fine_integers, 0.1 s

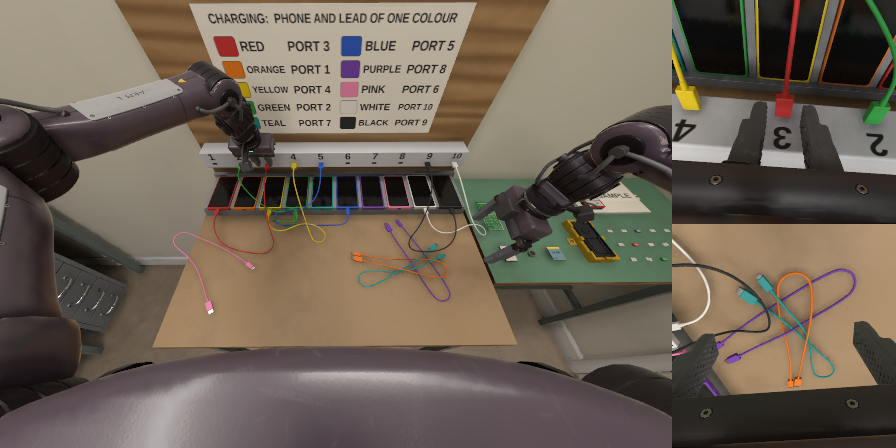R 410 -359 177, 3 25 -97, -99 12 0, 110. L 685 223 173, 39 0 -92, 0 100 0, 27. Base. Head 0 55. Camera 128 -2 637, 57 0 -82, 0 -100 0
40972,-35944,17717,-19509,22043,2468,11000,68453,22264,17340,-57,27369,-3,2675,0,0,0,-15,9608

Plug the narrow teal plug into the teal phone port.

40976,-35926,17701,-19514,22048,2468,11000,64803,20713,18821,625,27372,-127,2675,-13,0,2,-15,9607
